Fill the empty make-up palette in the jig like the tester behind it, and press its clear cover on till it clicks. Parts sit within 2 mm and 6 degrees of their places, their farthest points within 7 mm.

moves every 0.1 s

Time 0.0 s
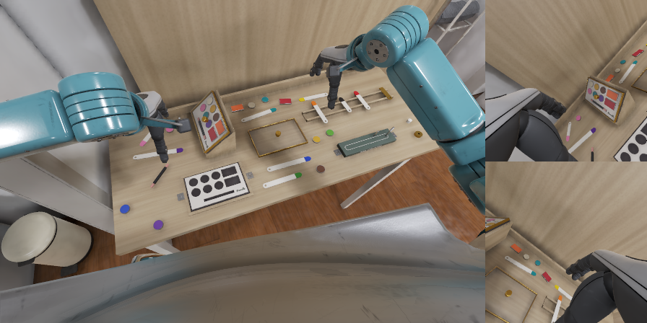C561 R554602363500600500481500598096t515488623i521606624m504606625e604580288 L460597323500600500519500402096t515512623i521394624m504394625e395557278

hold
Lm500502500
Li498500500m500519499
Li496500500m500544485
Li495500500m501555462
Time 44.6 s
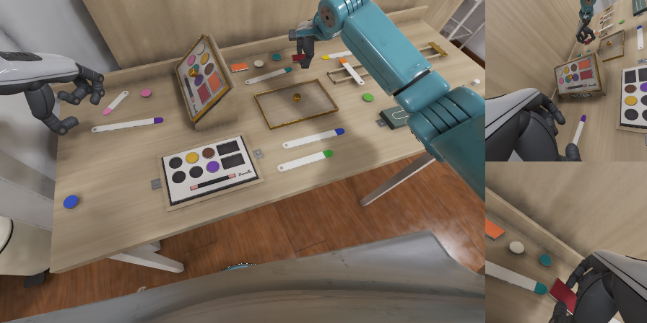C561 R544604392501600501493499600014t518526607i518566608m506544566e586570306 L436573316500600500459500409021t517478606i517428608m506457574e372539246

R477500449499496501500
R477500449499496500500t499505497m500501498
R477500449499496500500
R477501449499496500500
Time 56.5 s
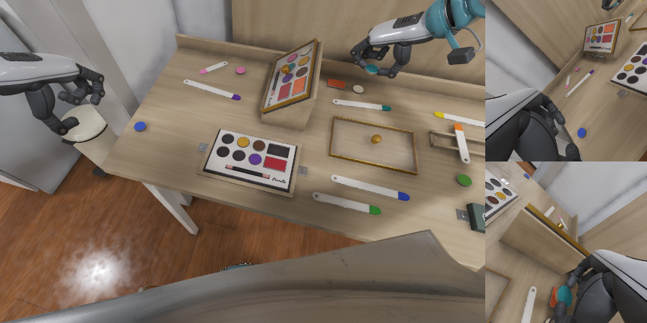C561 R573584358509599510420501560014t518526607i518566608m506544564e622560282 L436573316500600500459500409021t517478606i517428608m506457574e372539247

R457469477500505501500
R456471477500505501500
R455474477499505501500
R453482475499505501500
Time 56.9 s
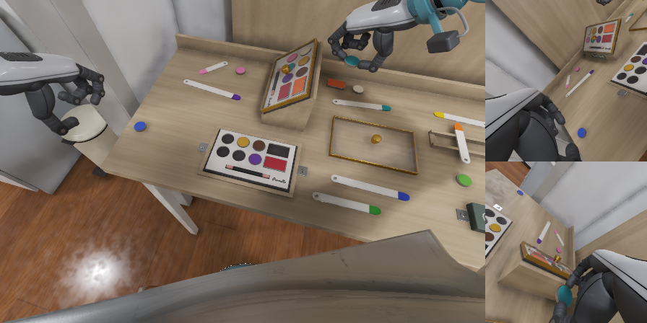C561 R557573349509599510424500564014t518526607i518566608m506545563e617559289 L436573316500600500459500409021t517478606i517428608m506457574e372539247

R451492474500505500500
R452506474500505500500
R453518476500505500500
R456528477500505501500
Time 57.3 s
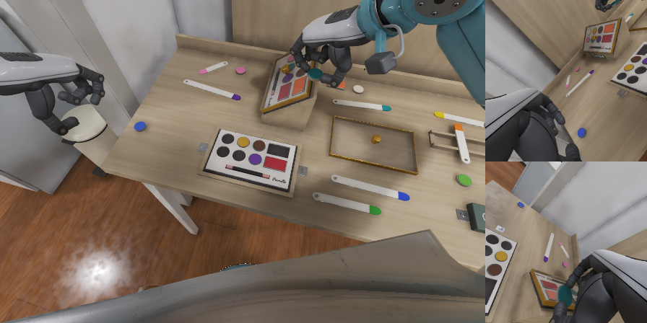C561 R534574337510599509429500571014t518526607i518566608m506545563e605564298 L436573316500600500459500409021t517478606i517428608m506457574e372539247

R459534478500505501500
R461536478500505500500
R461536479500504500500
R461537479500504500500
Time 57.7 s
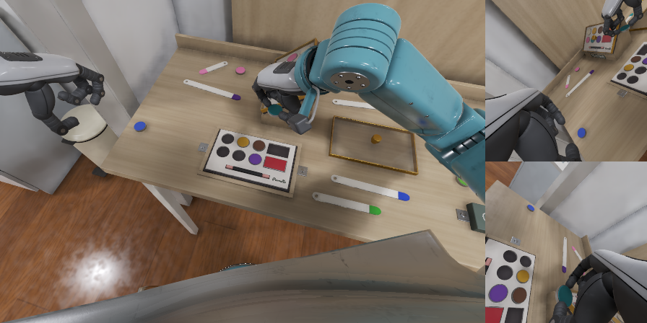C561 R517588328510599509435500576014t518526607i518566608m506545563e592575300 L436573316500600500459500409021t517478606i517428608m506457574e372539246

R462538480500504500500
R466537482500504500500
R472536485500503500500
R482530490
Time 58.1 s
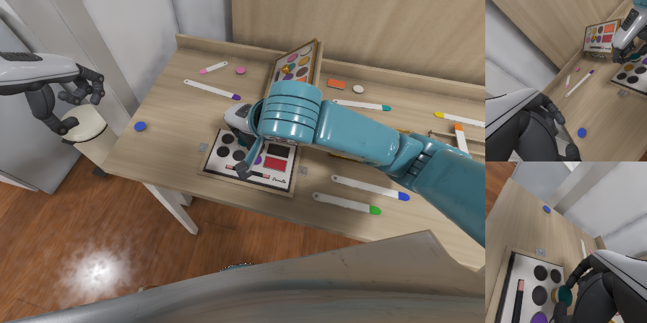C561 R503604320511599508439500579014t518526607i518566608m506545563e580585296 L436573316500600500459500409021t517478606i517428608m506457574e372539246

R492522495
R497512499
R500505500500501500500
R500500500
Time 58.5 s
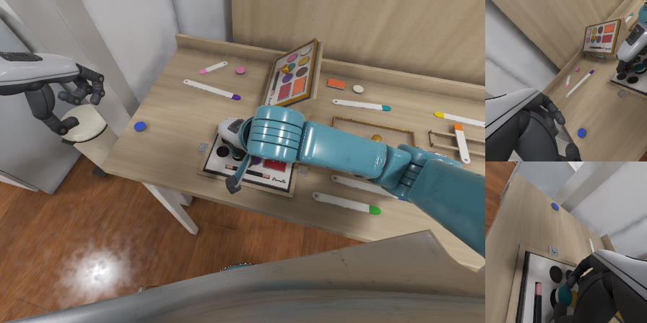C561 R501610319511599508440500580014t518526607i518566608m506545563e579587294 L436573316500600500459500409021t517478606i517428608m506457574e372539246

R500499500
hold
R501502501501499499500
R501505501502500499500
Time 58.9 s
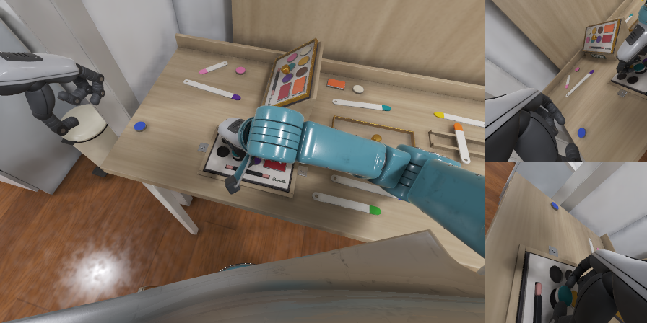C561 R501610319512599509440500580014t518526607i518566608m506545563e579587294 L436573316500600500459500409021t517478606i517428608m506457574e372539246

R501506500501500499500
R500505500t500504498i501495498
R500504500t500501499i500498499
Rt500499500i500501500
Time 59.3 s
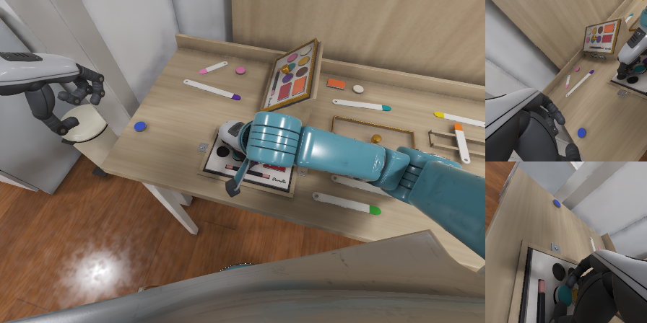C561 R501612319513599510440500580014t518526607i518566608m506545563e579588293 L436573316500600500459500409021t517478606i517428608m506457574e372539246

Rt500498500
Rt500497500i500502500
Rt500497500i500503500
Rt499496500i499504500
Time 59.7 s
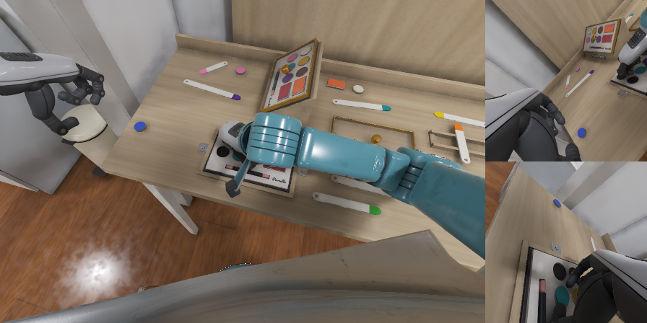C561 R501612319513599510440500580018t518523607i518568608m506545563e579588293 L436573316500600500459500409021t517478606i517428608m506457574e372539246

Rt499498500
hold
R500499500i500501500
R500493500
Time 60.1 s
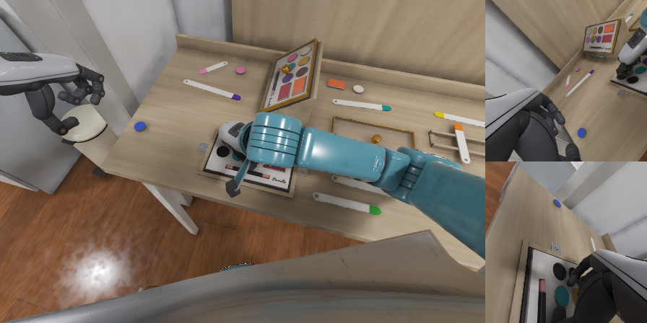C561 R501612319513599510440500580022t517521607i517571608m506545563e579588293 L436573316500600500459500409021t517478606i517428608m506457574e372539246

R502484501t500498500i500503500m500499502
R509473506501497500500m500499506e506487513
R517466512501494500500m500498507
R526462517500490499500m500499507
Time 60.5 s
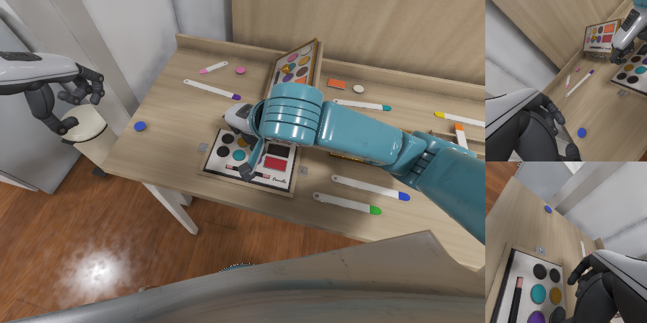C561 R506600323512599511435499576024t517519607i517574608m506543569e582583297 L436573316500600500459500409021t517478606i517428608m506457574e372539246

R533461521500488499500m500500506
R537462524501487499500t500500499m500501504
R538463525501486499500
R538464525500486499500
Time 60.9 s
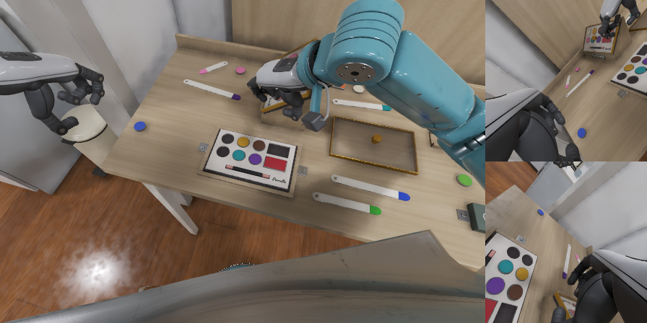C561 R521584333511598515421500562025t517519606i517574608m506543574e597571300 L436573316500600500459500409021t517478606i517428608m506457574e372539246

R538465525500486499500
R539467525501486500500
R541470526501486500500
R544479528501484499500
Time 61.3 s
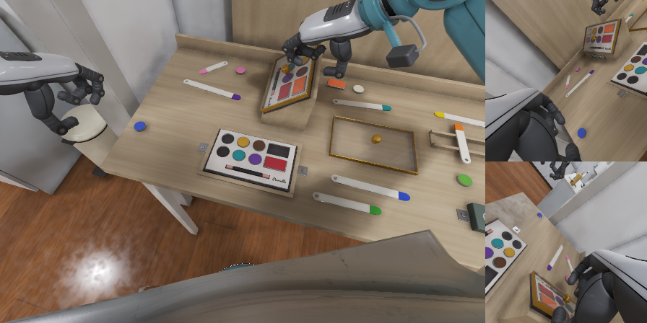C561 R538571344508598518410499544025t517519606i517574608m506544574e610559297 L436573316500600500459500409021t517478606i517428608m506457574e372539246

R547490530501483499500
R547503531501483499500
R546513530502483499500
R545522529502484499500
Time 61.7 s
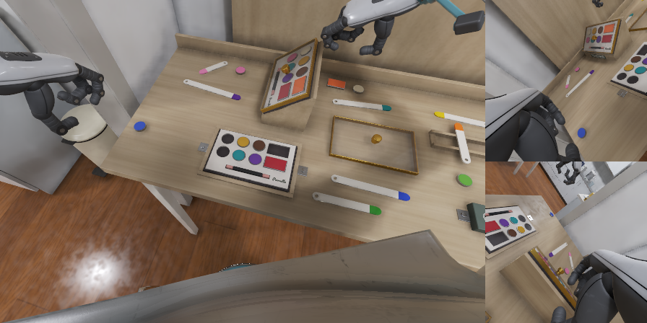C561 R558573357504598521402499520025t517519606i517574608m506544574e616555292 L436573316500600500459500409021t517478606i517428608m506457574e372539246

R544527528502484499500
R543529528502485499500
R541531527502485499500
R537537524501486499500
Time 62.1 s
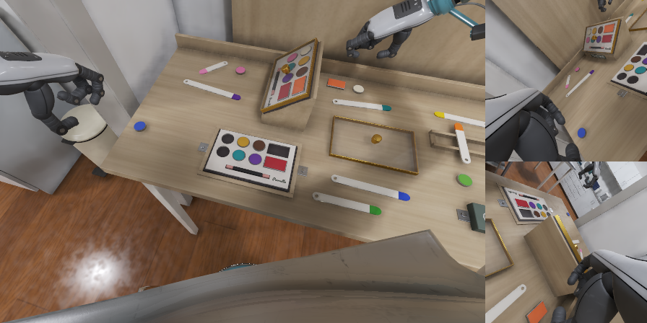C561 R576585368499597523400499498025t517519606i517574608m506544574e614557294 L436573316500600500459500409021t517478606i517428608m506457574e372539246

R532542521501488499500
R522546515501492499500
R513545509501496498500
R506537504501498498500
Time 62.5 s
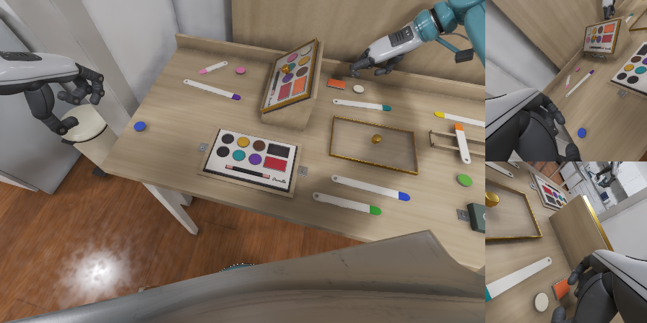C561 R584604373496597524401499488025t517519606i517574608m506544574e607560299 L436573316500600500459500409021t517478606i517428608m506457574e372539246

R502526501
R500514500
hold
hold
hold
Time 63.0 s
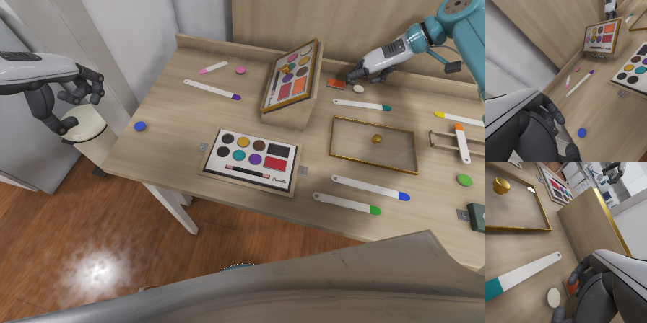C561 R584609374497597524401500487025t517519606i517574608m506544574e606562299 L436573316500600500459500409021t517478606i517428608m506457574e372539246

R500505499
R499511498
R499513499
R499511500t500502500i500497500
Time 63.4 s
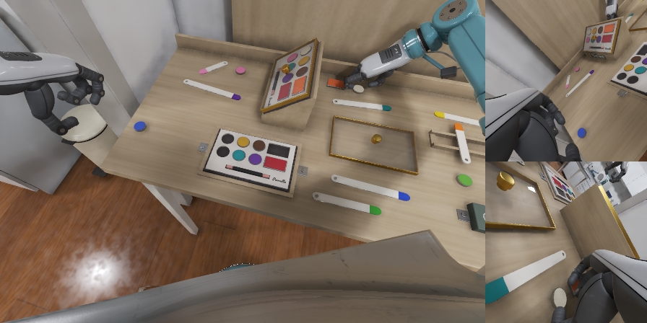C561 R584612373497597524401500488025t517519606i517574608m506544574e605563299 L436573316500600500459500409021t517478606i517428608m506457574e372539246

R500509500t500504500i500495500
R500507500i500495500
R500504500t500503500i500495500
Ri500495500
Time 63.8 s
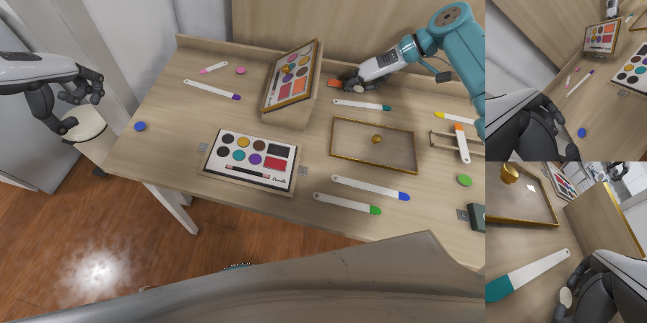C561 R583615373497597524401500488019t517522606i517569607m506544574e605564299 L436573316500600500459500409021t517478606i517428608m506457574e372539247

Rt501503500i501495500
Rt501503500i501495500
Rt500499500i500500501
Rt500501499i500498499m500500499
R501501499t500504499i500497499m500500497
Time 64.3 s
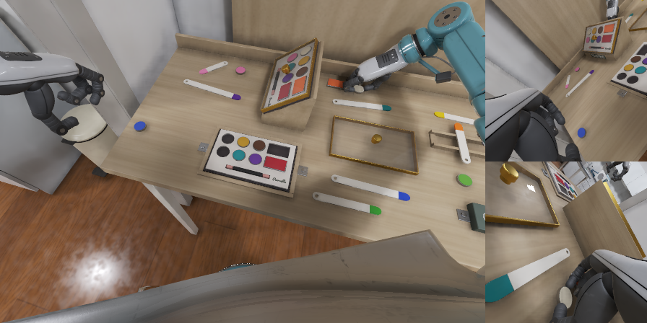C561 R584615373497597524401500488016t517524606i518566607m506544574e605564299 L436573316500600500459500409021t517478606i517428608m506457574e372539247

R501495499t500505498i501496498
R500487500t500504499m500500497
R499475500i501495499m500500497
R498465499t500501499i500496499m500500497
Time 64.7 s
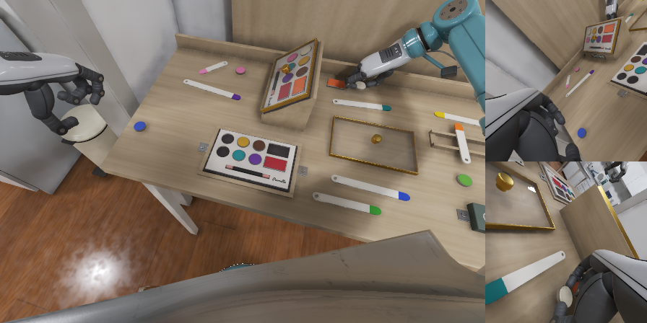C561 R583610373497597524401500488014t517526607i518566607m506544570e606563298 L436573316500600500459500409021t517478606i517428608m506457574e372539246

R493456497m500500497
R486452494500499500500
R478453489499498500500e508487500
R470457486499497501500
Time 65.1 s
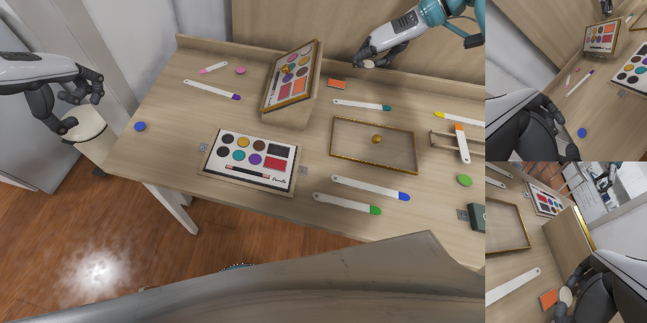C561 R579593371497597524401501487014t517525606i517566608m506544567e610558298 L436573316500600500459500409021t517478606i517428608m506457574e372539246

R463464482500496501500t500502499
R458469480500496500500i501495498m500501499
R456473479500496500500t500503499m500501498
R455475479500496501500t499504498i501494498m500500497
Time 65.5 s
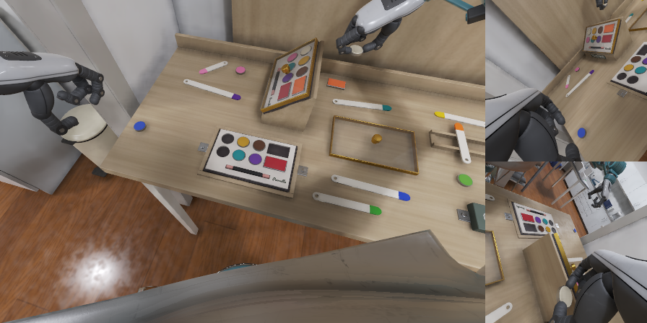C561 R563578363497597524402501482014t518526607i517566608m506544566e609556299 L436573316500600500459500409021t517478606i517428608m506457574e372539246

R454478479499496501500m500500497
R453482478499496501500t499505498i501493498
R451492477500496501500t500503498i501494498m500501499
R451502477500496501500t500502498i501496498
